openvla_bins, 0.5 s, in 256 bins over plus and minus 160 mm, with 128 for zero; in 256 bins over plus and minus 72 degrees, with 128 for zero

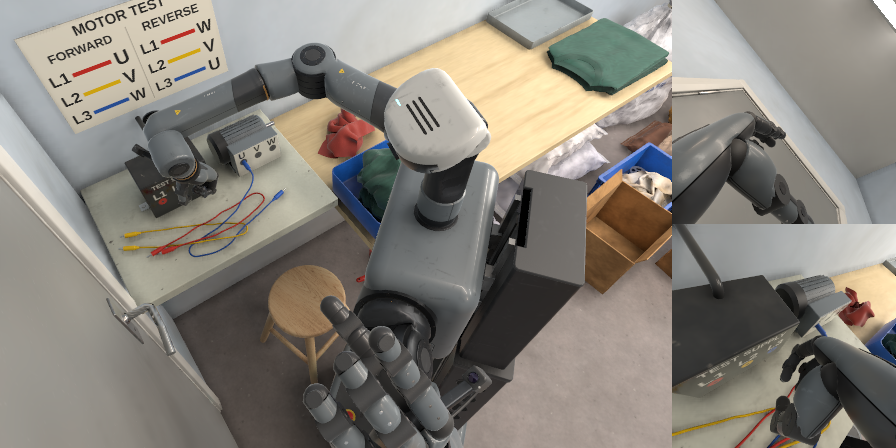R -348 -64 1136, -28 69 66, 45 -52 73, 8, tips 18 29 108, 26 64 109, 6 44 75, -13 40 67. L 9 73 317, -58 -80 -15, -17 -6 98, 96, tips 17 13 122, 29 -106 123, 6 -107 125, -18 -107 121. Base. Camera 986, -1 -56 -83

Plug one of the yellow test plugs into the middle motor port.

59 183 120 151 89 101 23 128 128 128 128 128 128 128 128 128 128 128 128 128 128 128 128 128 128 255 128 128 128 128 128 128 128 128 128 128 128 128 128 128 128
